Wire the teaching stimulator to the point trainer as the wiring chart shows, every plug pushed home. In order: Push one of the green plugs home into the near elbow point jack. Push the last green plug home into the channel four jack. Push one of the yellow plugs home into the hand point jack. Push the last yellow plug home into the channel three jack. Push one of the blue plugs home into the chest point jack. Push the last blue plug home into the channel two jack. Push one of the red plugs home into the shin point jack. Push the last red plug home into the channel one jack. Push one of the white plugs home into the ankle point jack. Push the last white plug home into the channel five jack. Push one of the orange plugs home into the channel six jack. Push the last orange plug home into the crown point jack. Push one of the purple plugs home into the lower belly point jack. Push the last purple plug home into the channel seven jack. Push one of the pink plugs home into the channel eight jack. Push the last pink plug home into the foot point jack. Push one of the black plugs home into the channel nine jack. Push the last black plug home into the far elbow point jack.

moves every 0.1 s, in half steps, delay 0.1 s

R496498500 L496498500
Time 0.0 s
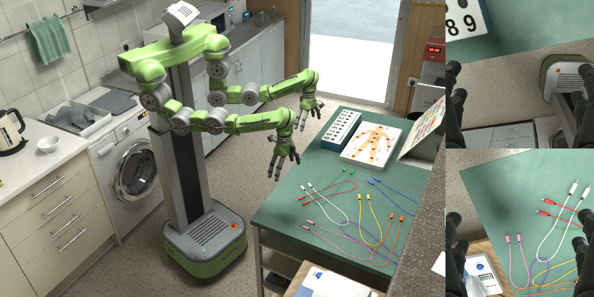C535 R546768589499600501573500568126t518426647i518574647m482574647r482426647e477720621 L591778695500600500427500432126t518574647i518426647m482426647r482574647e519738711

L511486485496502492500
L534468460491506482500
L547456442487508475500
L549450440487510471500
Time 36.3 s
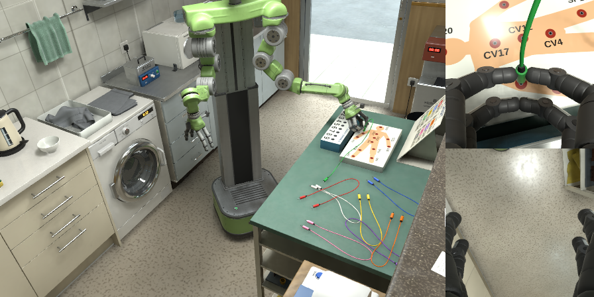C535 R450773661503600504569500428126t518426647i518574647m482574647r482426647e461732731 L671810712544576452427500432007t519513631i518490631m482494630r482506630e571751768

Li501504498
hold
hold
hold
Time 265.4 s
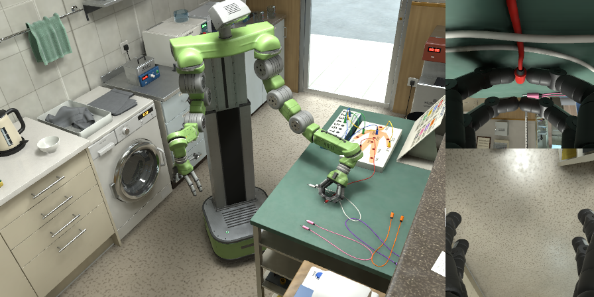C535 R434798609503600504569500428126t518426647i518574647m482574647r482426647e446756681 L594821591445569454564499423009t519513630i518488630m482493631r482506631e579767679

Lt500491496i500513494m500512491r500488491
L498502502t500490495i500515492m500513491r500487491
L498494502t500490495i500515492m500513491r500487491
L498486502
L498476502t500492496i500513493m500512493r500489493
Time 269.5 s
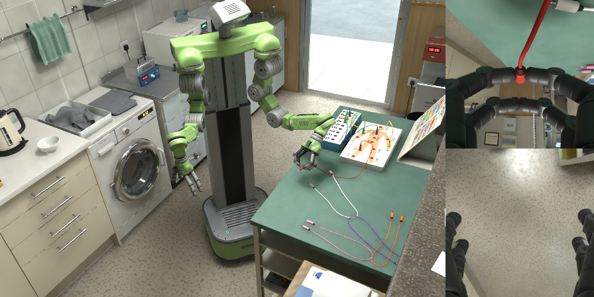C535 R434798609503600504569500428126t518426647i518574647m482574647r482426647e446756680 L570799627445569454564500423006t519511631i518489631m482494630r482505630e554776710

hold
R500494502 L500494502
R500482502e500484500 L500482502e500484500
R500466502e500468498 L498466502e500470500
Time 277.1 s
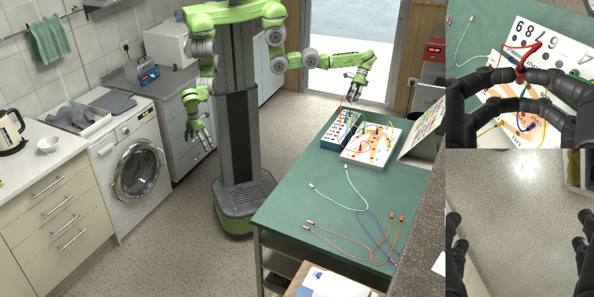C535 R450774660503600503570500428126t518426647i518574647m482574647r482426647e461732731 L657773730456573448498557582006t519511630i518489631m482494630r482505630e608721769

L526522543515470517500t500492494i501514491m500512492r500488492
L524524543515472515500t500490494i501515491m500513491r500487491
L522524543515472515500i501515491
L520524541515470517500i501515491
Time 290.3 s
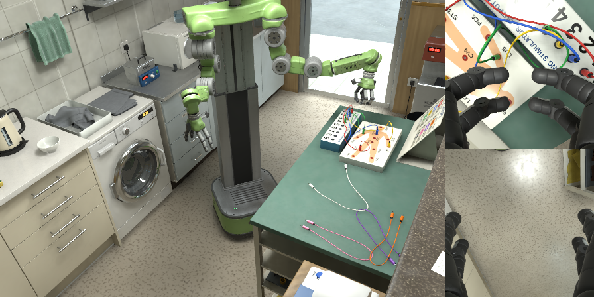C535 R450774660503600504570501428126t518426647i518574647m482574647r482426647e461732731 L670779728483596479490520597022t519519630i518481630m482481630r482518630e607733760

L462494456490536492500e475504487
L462494454490536492500
L462494456490536492500
L462494458490536492500
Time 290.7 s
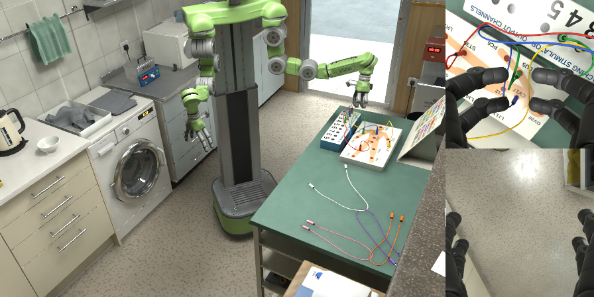C535 R450774660503600504570500428126t518426647i518574647m482574647r482426647e461732731 L662778718484596477519526595022t519519630i518481630m482481630r482518630e601735757

L462494456491536490500
L462494456491534490500
L462494460491534490500
L464494460491536490500
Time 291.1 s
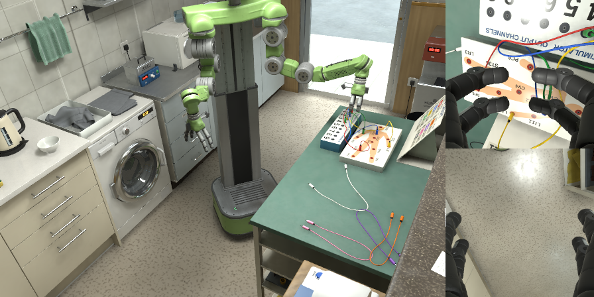C535 R450774660503600504570501428126t518426647i518574647m482574647r482426647e461732731 L654777708485595474546530584022t519519630i518481630m482481630r482518630e596738755

L464494460491536490500
L464496462491534490500
L466496464491534490500
L466496466493536490500
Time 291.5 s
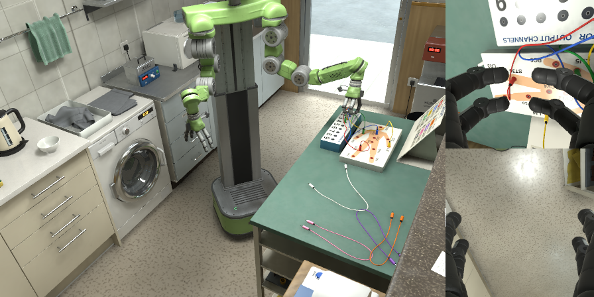C535 R450774660503600504570500428126t518426647i518574647m482574647r482426647e461732731 L646777699486595472569530566022t519519630i518481630m482481630r482518630e592741753

L468494468493536488500
L469494470491534488500
L471496475491534488500
L473496477493536488500
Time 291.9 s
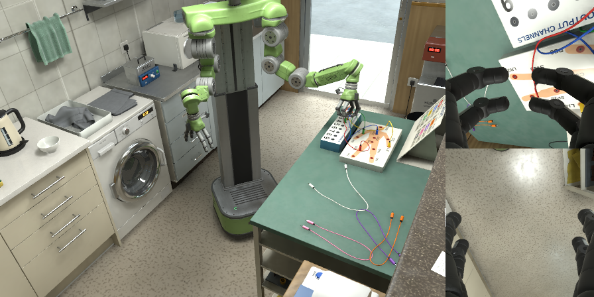C535 R449774660503600504570500428126t518426647i518574647m482574647r482426647e461732731 L640776692487594470587525543022t519519630i518481630m482481630r482518630e588743752

L475496479493536488500
L477496481493534488500
L479496485493534488500
L481496487493536486500e494518498
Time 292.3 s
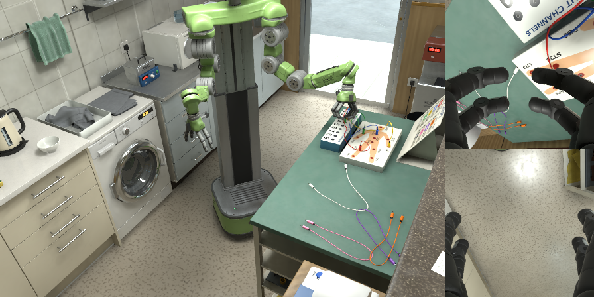C535 R449774660503600504570500428126t518426647i518574647m482574647r482426647e461732731 L635775688488594468597518516022t519519630i518481630m482481630r482518630e586746751

L484496491493534486500
L486496495493534488500
L490496498493532488500
L494500500494520492500
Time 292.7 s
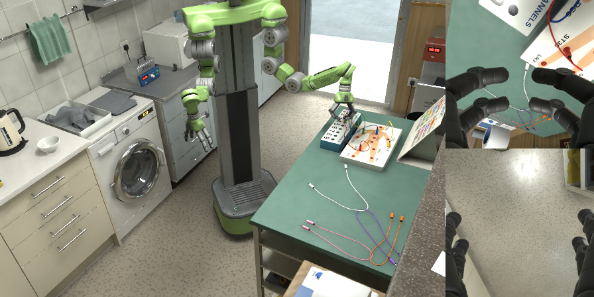C535 R449774660503600504570500428126t518426647i518574647m482574647r482426647e461732731 L632775686489593466599508490022t519519630i518481630m482481630r482518630e585749751

hold
hold
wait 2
B501502496
L498498502 B506507485
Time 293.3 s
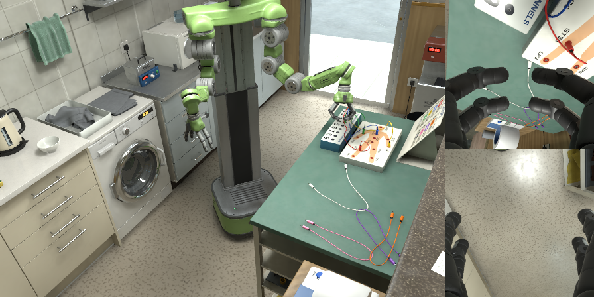C535 R449774660503600504569500428126t518426647i518574647m482574647r482426647e461732731 L632775686489593465599506487022t519519630i518481630m482481630r482518630e585749751

B513515469
B519522454
B523526442
B526529436
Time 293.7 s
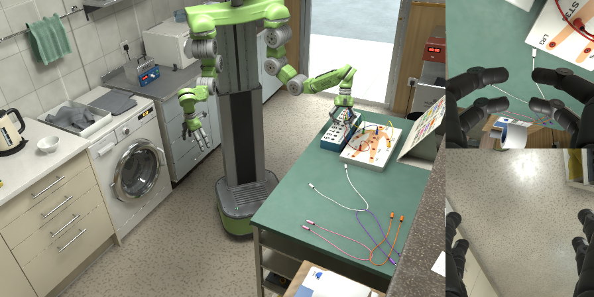C535 R445774663504600503561500421126t518426647i518574647m482574647r482426647e465732732 L629774669486593466597506476022t519519630i518481630m482481630r482518630e590749736

B528530433
B527529436
B524526442
B518521454
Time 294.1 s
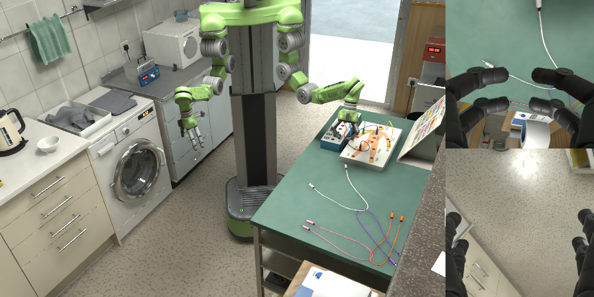C535 R440774668504600503544501410126t518426647i518574647m482574647r482426647e472732732 L621775637479593470590507457022t519519630i518481630m482481630r482518630e596749712

B513514468
B506507484
hold
hold
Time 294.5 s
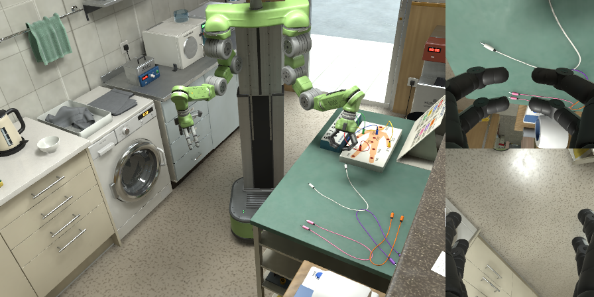C535 R437774671504600502537500407126t518426647i518574647m482574647r482426647e474732733 L615775625477593472586507450022t519519630i518481630m482481630r482518630e596749705

hold
hold
hold
hold
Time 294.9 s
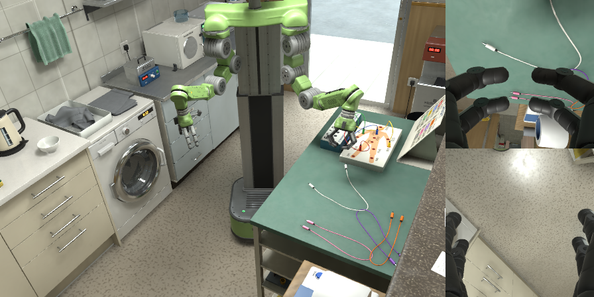C535 R436774672504600502537500407126t518426647i518574647m482574647r482426647e474732732 L615774626477593472586506450022t519519630i518481630m482481630r482518630e596749704

hold
hold
hold
hold
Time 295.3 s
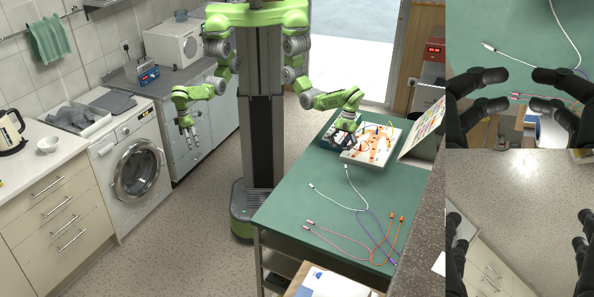C535 R437774671504600502537500407126t518426647i518574647m482574647r482426647e474732733 L615775626477593472586506450022t519519630i518481630m482481630r482518630e596749704

R500506502 L500504502
R500518500e500518498 L500518500e500518498
R500532500e500534498 L500534500e500534498
R500546502e500546500 L500546502e500544500
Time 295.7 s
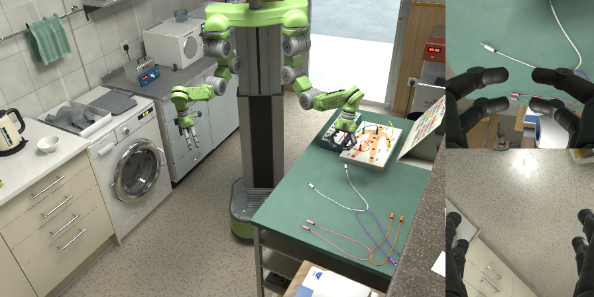C535 R437777671504600502537500407126t518426647i518574647m482574647r482426647e474737732 L615778626477593472586506450022t519519630i518481630m482481630r482518630e596753704

R500550502e500548500 L500548502e498546502
R500546502e500546500 L500544504e500546500
R500542502e500544500 L500542502e500544500
R500542504e500544500 L500542502e500544500
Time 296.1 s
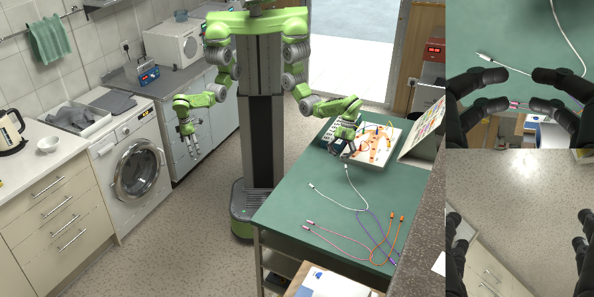C535 R437787671504600502537500407126t518426647i518574647m482574647r482426647e474747733 L615788626477593472586506450022t519519630i518481630m482481630r482518630e596763705

R500542502e500544500 L498542502e500544498
R500536502e498538498 L498534502e500540498
R498522502e498526498 L500520502e502528496
hold
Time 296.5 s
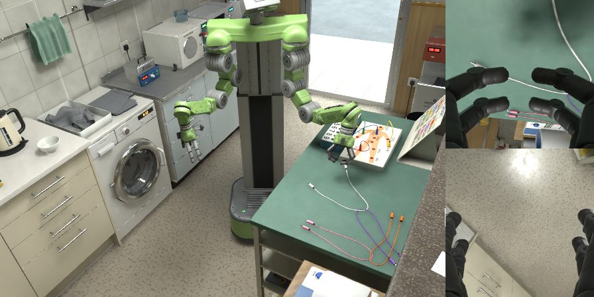C535 R437796671504600502537500407126t518426647i518574647m482574647r482426647e474755733 L615797626477593472586506450022t519519630i518481630m482481630r482518630e596772704

R500500502
hold
hold
hold
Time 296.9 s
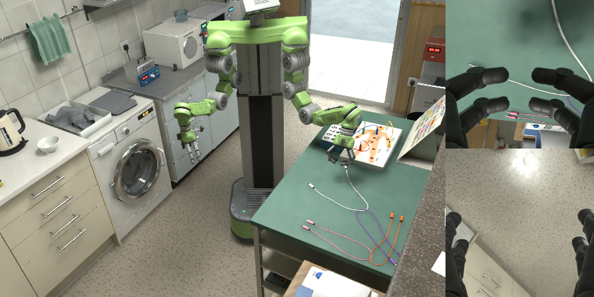C535 R437796671504600502537500407126t518426647i518574647m482574647r482426647e474755732 L615797626477593472586506450022t519519630i518481630m482481630r482518630e596772704

L494496500500514498500
L488494499502528498500
L484496499502534496500
L480500497502536496500
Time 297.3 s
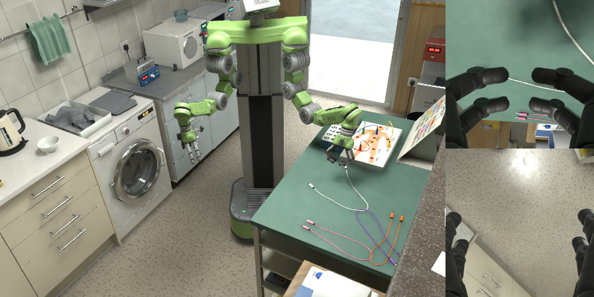C535 R437796671504600502537500407126t518426647i518574647m482574647r482426647e474755732 L613797625474594477577506436022t519519630i518481630m482481630r482518630e597770702

L478500495502534498500
L474502495502534500500
L472506495500536500500
L470508495500536500500
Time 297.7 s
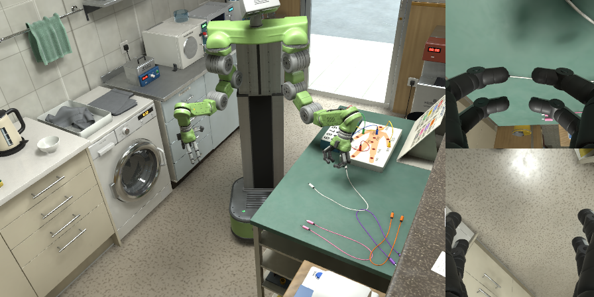C535 R437796671504600502537500407126t518426647i518574647m482574647r482426647e474755732 L607798624470594486557506418022t519519630i518481630m482481630r482518630e596767698

L470508493500534502500
L468508490500534502500
L468510492500534502500
L468510492498534504500
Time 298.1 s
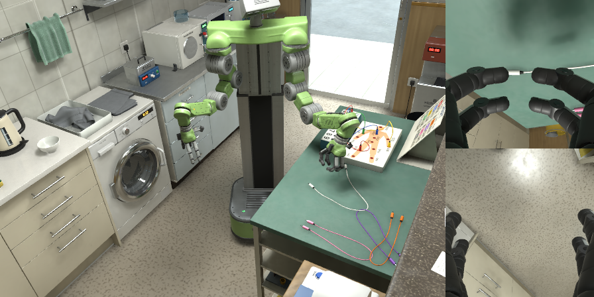C535 R437796671504600502537500407126t518426647i518574647m482574647r482426647e474755733 L600800622466594495533507406022t519519630i518481630m482481630r482518630e595765694

L470512493498534504500
L470512493498534504500
L472512493498534506500
L472514495498534506500
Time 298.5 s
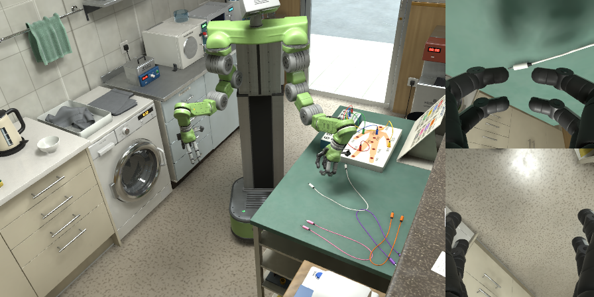C535 R437796671504600502537500407126t518426647i518574647m482574647r482426647e474755733 L593803620462593504506506400022t519519630i518481630m482481630r482518630e594764689

L476512495496534506500
L478512495496534508500
L480514497498534510500
L484514499498532508500
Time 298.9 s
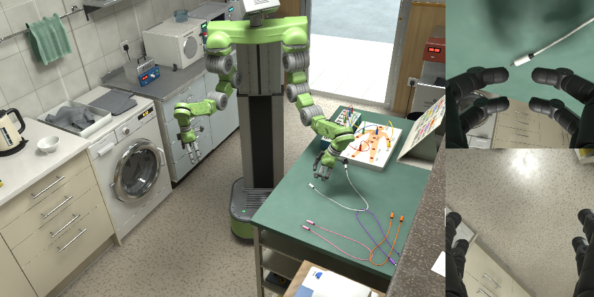C535 R437796671504600502537500407126t518426647i518574647m482574647r482426647e474755733 L588807619459590512479504402022t519519630i518481630m482481630r482518630e594763685

L490514500496530508500
L494516502496528508500
L496510504498516506500
hold
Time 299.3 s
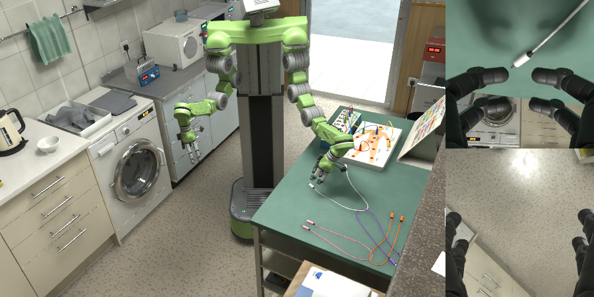C535 R437796671504600502537500407126t518426647i518574647m482574647r482426647e474755733 L586810619457588519461500408022t519519630i518481630m482481630r482518630e594762682

L500498502498500500500
hold
hold
R500498502 L500498502
R500490502e500492498 L500490502e500486498
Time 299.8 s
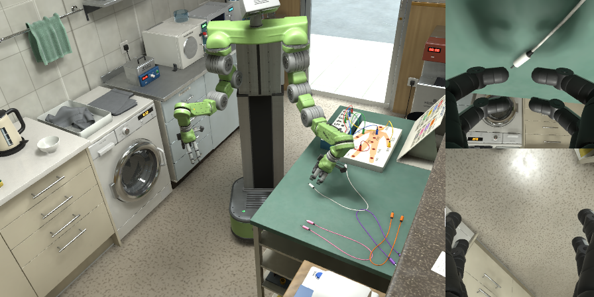C535 R437796671504600502537500407126t518426647i518574647m482574647r482426647e474755733 L587810619457588518461500408022t519519630i518481630m482481630r482518630e594762682

R500476502e500478498 L500474502e500472498
R500462502e500462498 L500460504e500460498
R500450502e498452498 L500450504e500452498
R500442502e498450496 L500442502e500446496
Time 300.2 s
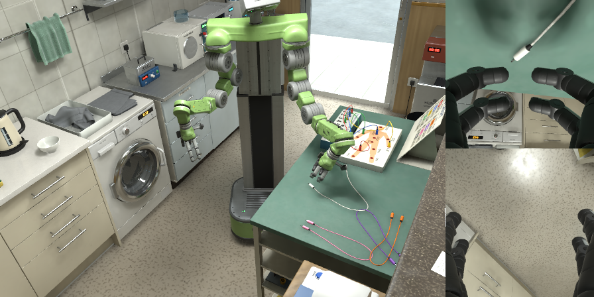C535 R437790671504600502537500407126t518426647i518574647m482574647r482426647e474747733 L587803619457588518461500408022t519519630i518481630m482481630r482518630e594754682

R500446502e498452496 L500444502e500448496
R500452502e498454498 L500450502e500454496
R500458502e500458498 L500456502e500458498
R500458502e500460498 L500458502e500458498
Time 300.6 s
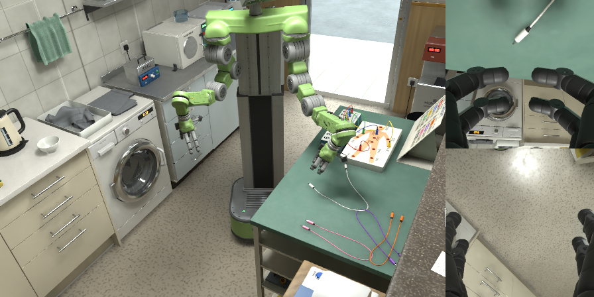C535 R437777671504600502537500407126t518426647i518574647m482574647r482426647e474737732 L587791619457588518461500408022t519519630i518481630m482481630r482518630e594743682

R500462502e500460500 L500462504e500462498
R500474504e500470500 L500474504e500472498
R500490504e500486500 Le500488496
hold
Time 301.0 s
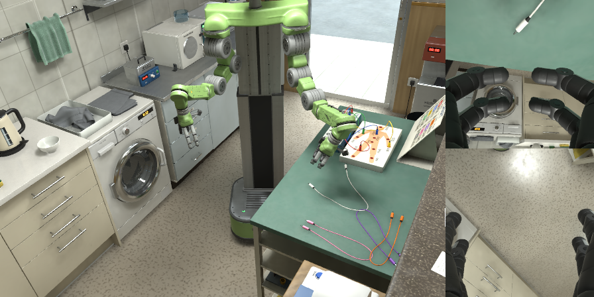C535 R437772671504600502537500407126t518426647i518574647m482574647r482426647e474731733 L587785619457588518461500408022t519519630i518481630m482481630r482518630e594737682

hold
hold
hold
B501500500
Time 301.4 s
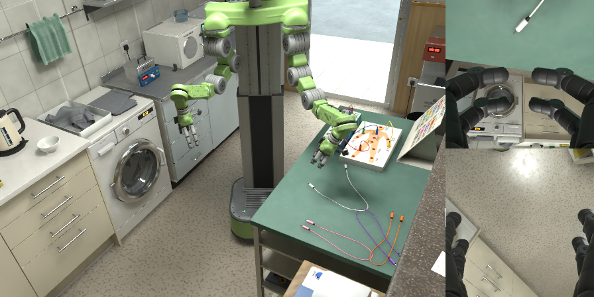C535 R437772671504600502537500407126t518426647i518574647m482574647r482426647e474731733 L587785619457588518461500408022t519519630i518481630m482481630r482518630e594737682

B504498500
B509495500
B515492500
B521489500
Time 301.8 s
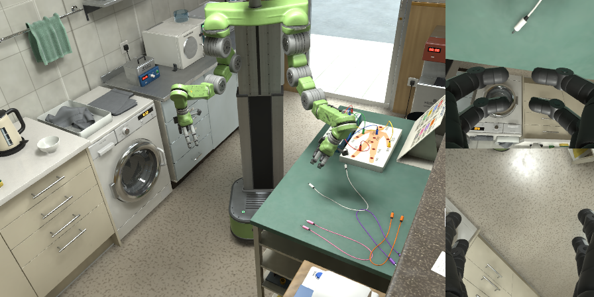C535 R435772669504600502537500407126t518426647i518574647m482574647r482426647e472731729 L585785617457588518461499408022t519519630i518481630m482481630r482518630e592737679

B526486500
B531484500
B535481501
L498498502 B540479501
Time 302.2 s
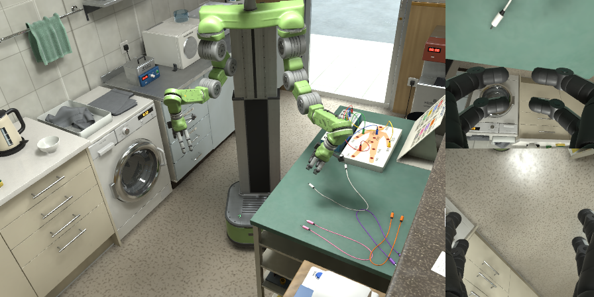C535 R427772657504600502537500407126t518426647i518574647m482574647r482426647e463731717 L577785605457588518461500408022t519519630i518481630m482481630r482518630e583737666

B544477500
B547475500
B550473501
B553472501
